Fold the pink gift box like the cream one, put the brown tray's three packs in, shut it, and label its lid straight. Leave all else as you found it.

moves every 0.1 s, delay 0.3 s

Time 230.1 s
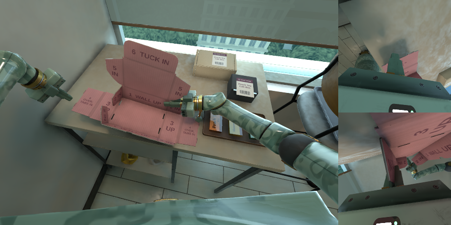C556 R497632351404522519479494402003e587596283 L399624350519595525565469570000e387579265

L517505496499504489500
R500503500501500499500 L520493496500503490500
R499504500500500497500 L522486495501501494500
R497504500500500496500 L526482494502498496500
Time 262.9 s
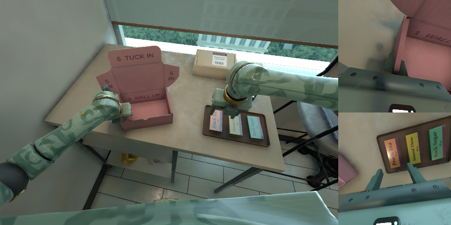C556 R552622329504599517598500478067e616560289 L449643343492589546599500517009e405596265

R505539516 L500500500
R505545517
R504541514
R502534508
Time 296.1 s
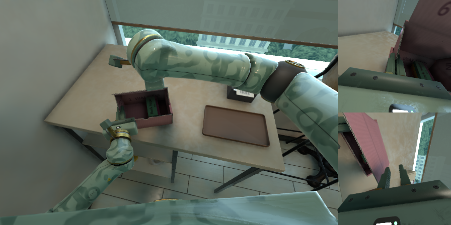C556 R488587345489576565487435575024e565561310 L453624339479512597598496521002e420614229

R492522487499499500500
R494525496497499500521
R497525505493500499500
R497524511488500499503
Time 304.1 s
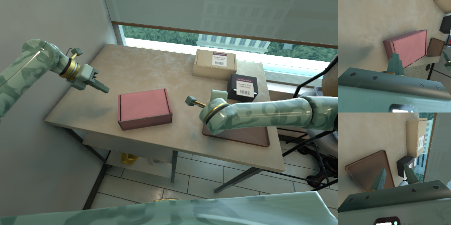C556 R550617340528562573509423563044e604570294 L440614353551585515584454472000e391573276

R546505509514506497500e516497484
R531504505509504498500e510498490
R515502502504502499500
hold
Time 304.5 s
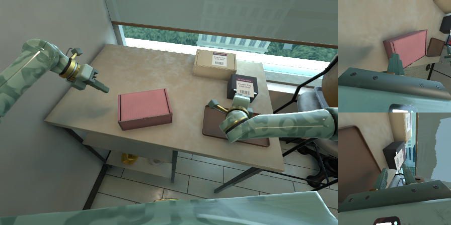C556 R573620345540543581510410542040e615567285 L440614353551585515584454472000e391573276

R501499500
hold
hold
R505503510
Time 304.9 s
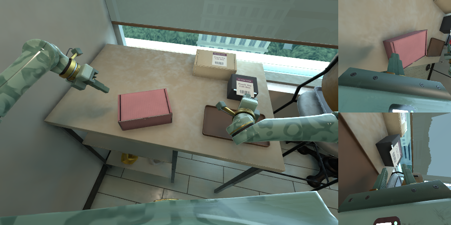C556 R579621346542537583509407537040e618567282 L440614353551585515584454472000e391573275

R510507521501500500497
R512509524
R511509521
R510507518
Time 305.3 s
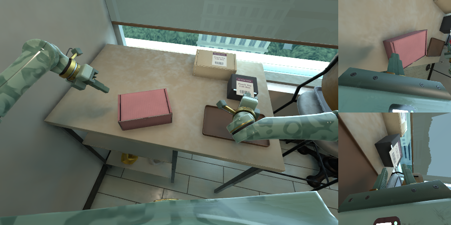C556 R581622349543537583509407536039e618566283 L440614353551585515584454472000e391573276

R509506515
R508507514e496497506
R507507514
R504503509
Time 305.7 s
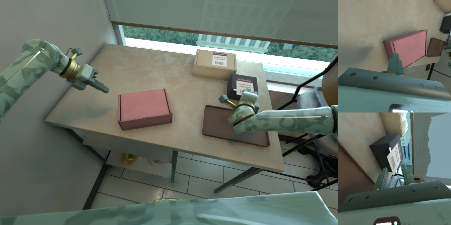C556 R586626358543536583509407536037e617566285 L440614353551585515584454472000e391573276

hold
hold
R500500499500500500481
hold
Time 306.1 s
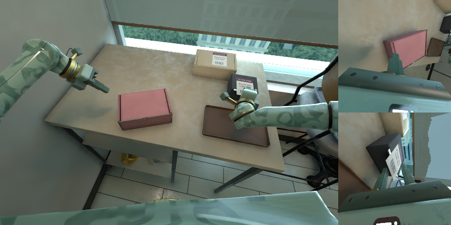C556 R588628363542536583509407536037e615565287 L440614353551585515584454472000e391573275

hold
R500499499
R500499499500500500482
hold
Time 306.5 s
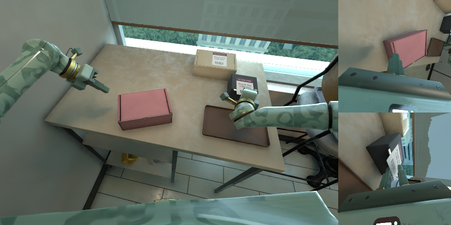C556 R588628363542536583509407536018e615565287 L440614353551585515584454472000e391573275

hold
hold
R500493499
R500483498
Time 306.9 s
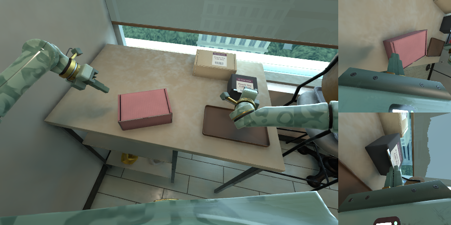C556 R588627363543536583509407535000e615565287 L440614353551585515584454472000e391573276

R499475498
R499472497
R499470496e509485497
R497468496
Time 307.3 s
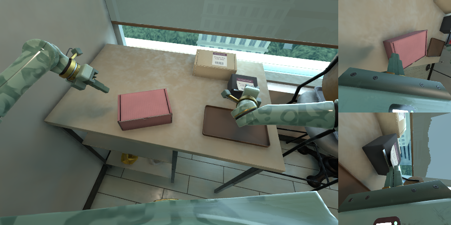C556 R588623362542536583509407536000e616563286 L440614352551585515584454472000e391573275

R489472494500499500500
R478478493500498500500
R465487492500496499500
R454495492500495499500
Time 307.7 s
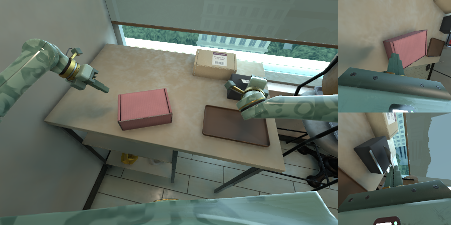C556 R587610361542537583509407536000e620557284 L440614353551585515584454472000e391572275

R448499491500494500500e473514520
R446501491500494500500e471515520
R445501490500494500500e468517519
R445501490500494500500e466519517
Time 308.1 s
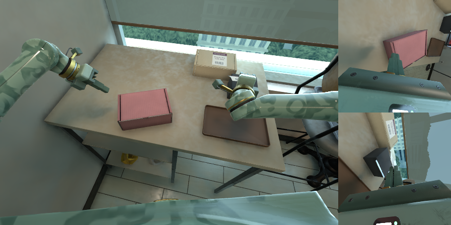C556 R570606358537537585507407537000e616559288 L440614353551585515584454472000e391572275

R445501491500494500500e464519515
R445501491500493500500e462518513
R445501490501493500500e460516511
R445501490501494500500e459515509
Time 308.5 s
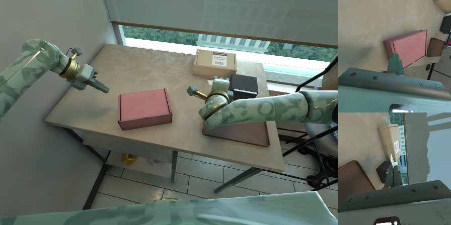C556 R547606354530537588503407538000e603566296 L440614353551585515584454472000e391572275

R445501490500494500500e458514507
R445501490500493500500e457511506
R445501490500493500500e457508504
R445501490500494500500e456505503
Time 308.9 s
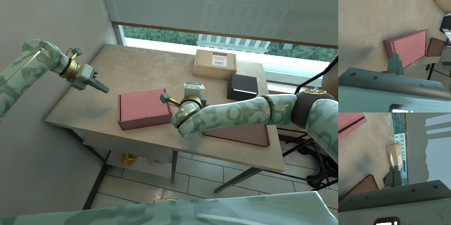C556 R523607350522536591500407537000e586574301 L440614353551585515584454472000e391573276

R445501490500494500500e456501501
R446501490500493500500e457499500
R449501491500493501500e459496499
R454501492500494501500e463495498
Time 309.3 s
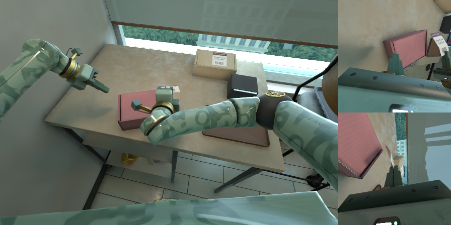C556 R499607345513536592496407537000e567578303 L440614353551585515584454472000e391572276

R469499494500496500500
R485500496
hold
R500500500
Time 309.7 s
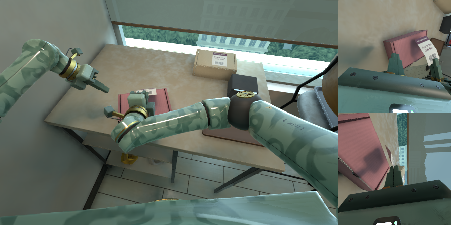C556 R478608342505536593494407537000e549577302 L440614353551585515584454472000e391572275

hold
hold
R500507499500499500500 L515499501500498500500
R500513498 L530499502500497500500
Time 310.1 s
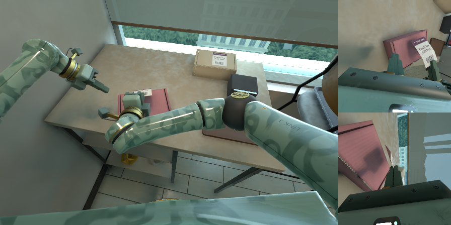C556 R476608341505536593493407537000e545577301 L440614353551585515584454472000e391573275

R500516498 L537500503500497500500
R500517497 L537501504500497500500
R500517496500499500500 L536504504500497500500
R501518495e499503497 L535507505
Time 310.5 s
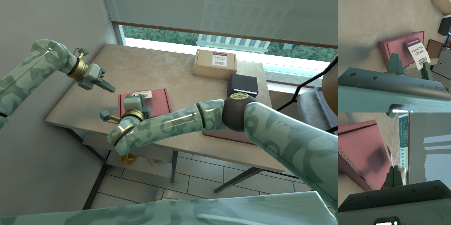C556 R476611341504536593493407537000e545577301 L448614353551585516585454475000e393573277

R501517495e498503497 L533511506
R501516495e497505496 L529513506
R501515496 L523516504
R500513497 L517516503
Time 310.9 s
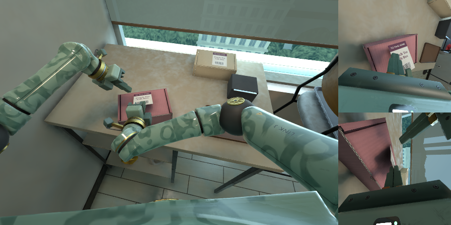C556 R476619340503536593492407536000e544580299 L463617356550585518586454477000e400576282

R500507498 L509510501
hold
hold
hold
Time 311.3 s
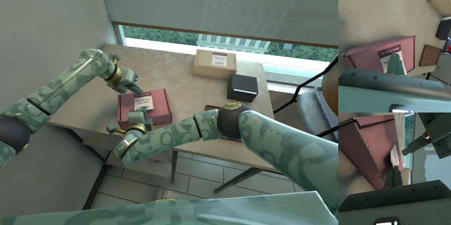C556 R476625338503536593493407536000e543582298 L472622357550585518586454477000e409579285

hold
L501508500
R500500499500500500510 L501515500
L500511499
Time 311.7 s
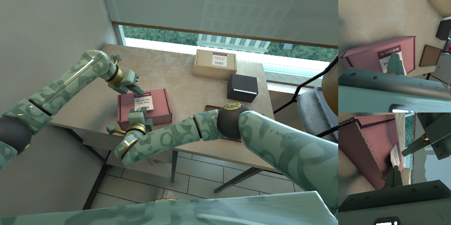C556 R476625338503536593493407536000e543582297 L472623357550584518586454477000e409579285

hold
hold
R500499499
R501497493
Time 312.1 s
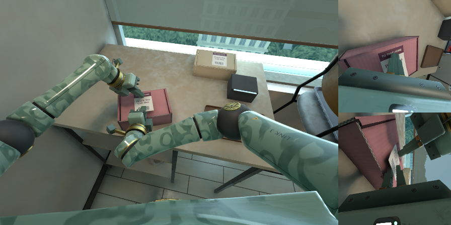C556 R476625338503536593492407536010e543582298 L473627358551584518585453477000e410581285

R503495486
R504494481
R506493482500500500506 L500500500
R514491490e514504500 L500493499
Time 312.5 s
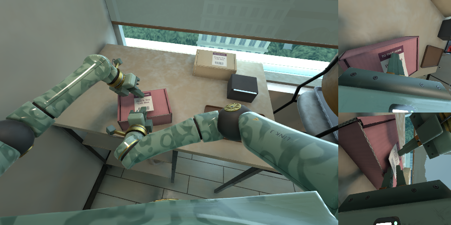C556 R477625336503536593492407537010e544583297 L473627358551584518585453477000e410581284

R523489500500501500510e523499506 L500486495
R535486506e535495509 L503488483
R543484508500500500510e543493510 L506497473
R545482508e546489509 L505507478
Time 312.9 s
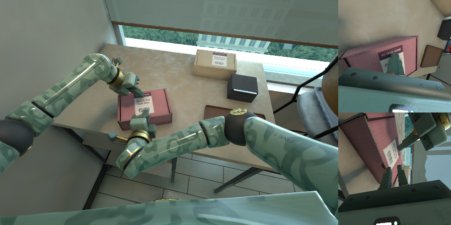C556 R480622330503537593492407537016e548586296 L473626357551584518586453477000e410581285

R546481509501500500510e546487507 L502514490
R545482509e544484505 L501511498
R542484508500501500505e541482503 L501504499
R534486506 L500492499
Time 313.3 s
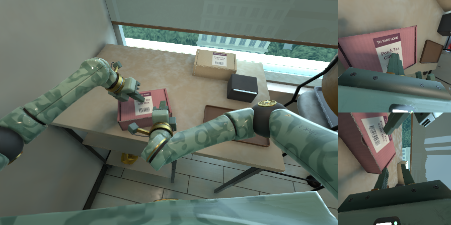C556 R497616333503537593493407537035e565583300 L474625349550585518586454477000e405582281

R525490504 L501485495
R513495502 L503488482
L505497471
L505508477
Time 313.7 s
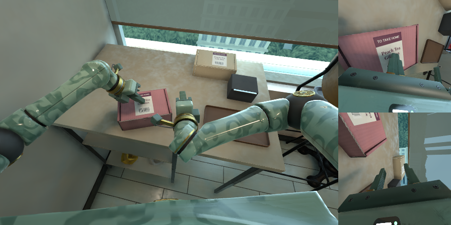C556 R514609337503537593493407537050e583575301 L474626348550584518586454477000e405582280

L502514490
L501511498
hold
L500500499
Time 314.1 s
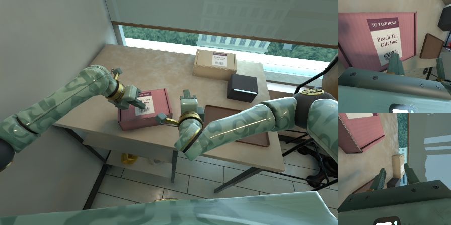C556 R517608337503537593493407537050e586574301 L476625340550584518586454477000e401583277

hold
hold
hold
L492485500500501500500
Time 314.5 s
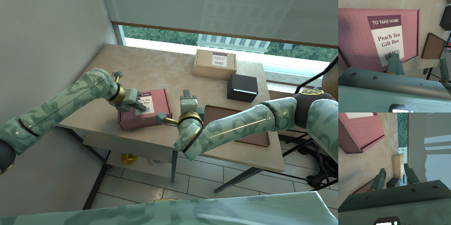C556 R517608337503537593493407537050e586574301 L476627339551584518586454477000e401584275

L482470501500501500517
L467467502500501500500
L456472501500501500533
L449476500
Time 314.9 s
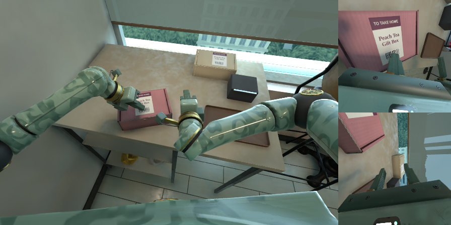C556 R517608337503537593493407537050e586574301 L474623339551584518585454477000e400583275

L446476499500500500517
L446477499
L449478500
L468486500
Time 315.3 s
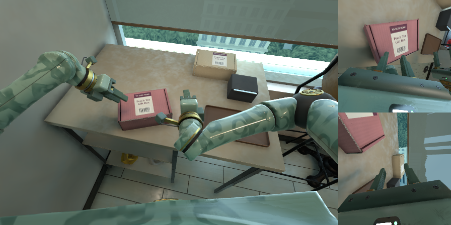C556 R517608337503537593493407537050e586574301 L455612340551584517585454476047e389574272

hold
hold
hold
hold
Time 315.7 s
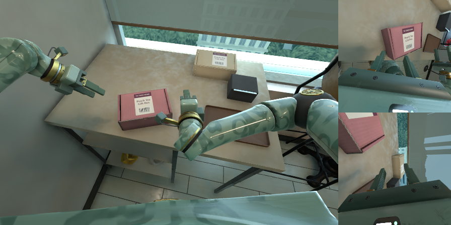C556 R517608337503537593493407537050e586574301 L438604340551584517585454476050e380567265

hold
hold
hold
hold
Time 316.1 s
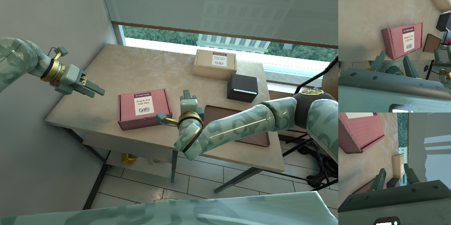C556 R517608337503537593493407537050e586574301 L438604340551584517585454476050e380567265

hold
hold
hold
hold
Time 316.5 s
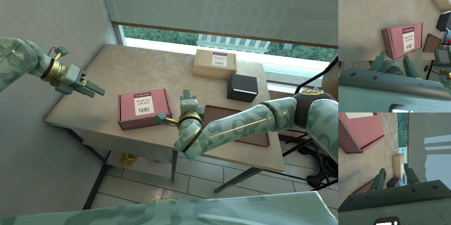C556 R517608337503537593493407537050e586574301 L438605340551585517585454476050e380567265

hold
hold
hold
hold
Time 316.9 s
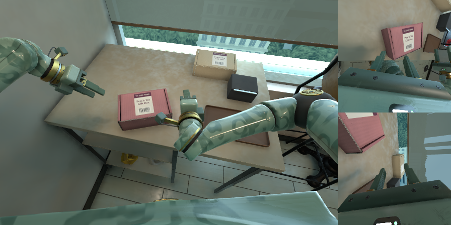C556 R517608337503537593493407537050e586574301 L438605340551585517585454476050e380567265

hold
hold
hold
hold
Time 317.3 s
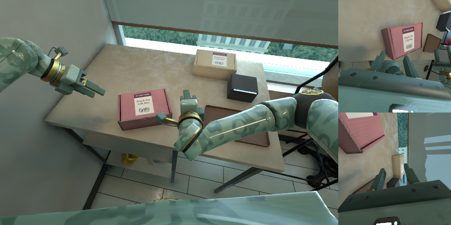C556 R517608337503537593493407537050e586574301 L438605340551585517585454476050e380567265

done
